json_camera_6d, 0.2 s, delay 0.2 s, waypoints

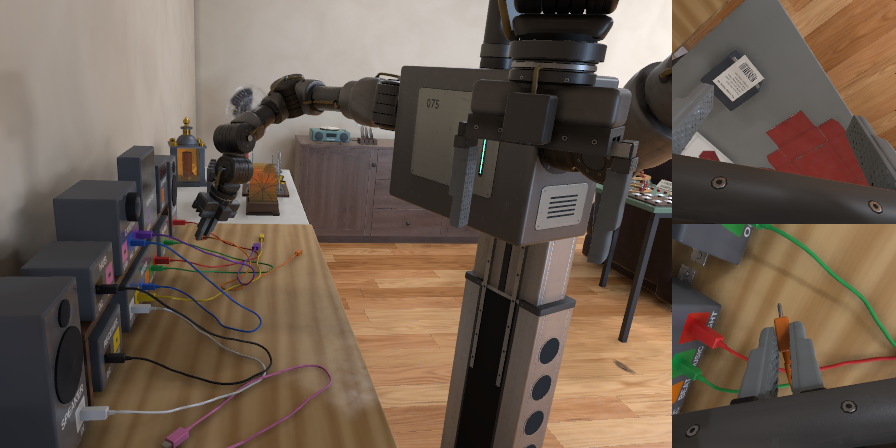R -358 28 1340, -49 79 37, 62 1 79, 11. L 163 4 432, -6 95 30, 77 23 -60, 110. Base. Camera 534, 6 -95 -29
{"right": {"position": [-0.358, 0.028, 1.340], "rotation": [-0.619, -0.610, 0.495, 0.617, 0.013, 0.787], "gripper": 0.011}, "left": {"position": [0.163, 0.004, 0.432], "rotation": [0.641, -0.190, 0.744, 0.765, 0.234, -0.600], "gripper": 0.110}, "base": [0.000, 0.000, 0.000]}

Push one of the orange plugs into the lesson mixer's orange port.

{"right": {"position": [-0.375, 0.044, 1.292], "rotation": [-0.755, -0.583, 0.300, 0.363, 0.010, 0.932], "gripper": 0.000}, "left": {"position": [0.163, 0.004, 0.433], "rotation": [0.647, -0.186, 0.739, 0.760, 0.234, -0.607], "gripper": 0.110}, "base": [0.000, 0.000, 0.000]}
